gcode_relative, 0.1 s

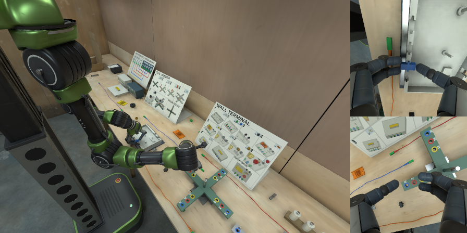R 444 -460 150, 47 1 -88, -31 -93 -18, 35, tips 0 -27 129, 12 26 131, -12 26 131. L 314 -74 22, 3 0 -100, 100 -1 3, 26, tips 0 22 128, 12 -21 130, -12 -21 130. Base. Camera 64 -772 780, 49 62 -61, 79 -61 2

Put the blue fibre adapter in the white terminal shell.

T2 G91 G1 X0.0 Y0.0 Z0.0 A0.0 B0.0 C0.0 S38.3
